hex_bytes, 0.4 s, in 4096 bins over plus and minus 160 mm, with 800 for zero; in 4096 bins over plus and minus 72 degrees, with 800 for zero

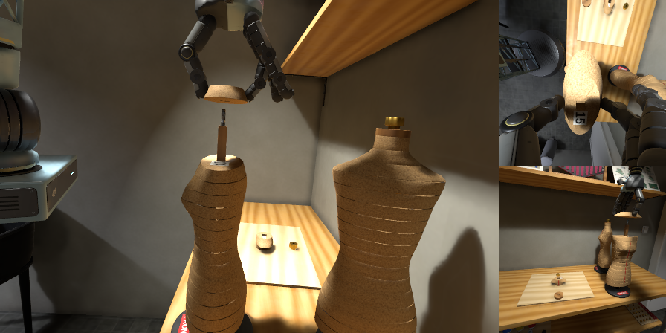R -44 -52 495, 2 100 0, 100 -2 4, 61, tips 0 -44 175, 30 95 176, 0 41 178, -30 103 174. Camera 449, 1 17 98, 100 -7 0

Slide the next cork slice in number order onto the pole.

8077F7977800800800B12800800800800800800800800800800800800
